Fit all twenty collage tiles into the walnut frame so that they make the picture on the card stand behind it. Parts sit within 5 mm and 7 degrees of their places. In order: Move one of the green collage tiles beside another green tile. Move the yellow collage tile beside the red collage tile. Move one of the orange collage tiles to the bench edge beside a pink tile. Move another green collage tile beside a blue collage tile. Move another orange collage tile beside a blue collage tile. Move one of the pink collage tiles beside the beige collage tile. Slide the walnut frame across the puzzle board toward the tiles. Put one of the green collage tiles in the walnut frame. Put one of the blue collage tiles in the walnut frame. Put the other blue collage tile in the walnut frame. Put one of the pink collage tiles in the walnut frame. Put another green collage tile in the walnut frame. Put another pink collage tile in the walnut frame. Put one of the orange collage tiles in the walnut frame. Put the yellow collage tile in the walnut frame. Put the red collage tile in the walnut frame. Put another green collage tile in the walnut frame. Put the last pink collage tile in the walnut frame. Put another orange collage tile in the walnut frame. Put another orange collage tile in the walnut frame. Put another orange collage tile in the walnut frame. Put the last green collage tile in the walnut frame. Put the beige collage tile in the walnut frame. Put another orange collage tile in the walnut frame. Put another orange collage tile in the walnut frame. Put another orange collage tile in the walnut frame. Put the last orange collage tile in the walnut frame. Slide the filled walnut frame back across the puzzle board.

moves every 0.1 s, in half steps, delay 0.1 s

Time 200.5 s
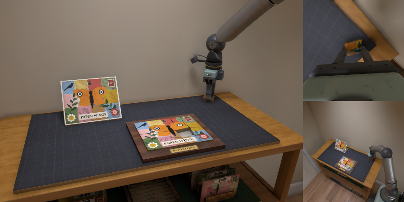C523 R565606509500600500545500589048e622488472

R499484498
R498468494500502500500
R494458487500504500500
R484464463500510500500
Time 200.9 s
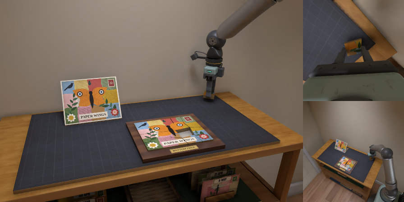C523 R565600508500600500546500589048e625486470

R472478440500518500500
R462490416500524500500
R457498405500528500500
R454500398500530500500
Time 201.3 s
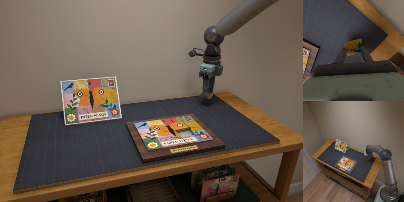C523 R557597491500600500561500579048e623485461

R454500400500530500500
R456500399500530500500
R454500398500530500500
R454500400500530500500
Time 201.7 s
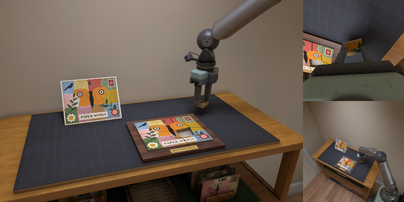C523 R547597468500600500578500563048e619487450

R454500400500530500500
R456500399498530501500
R454502400498530501500
R455502402500530500500
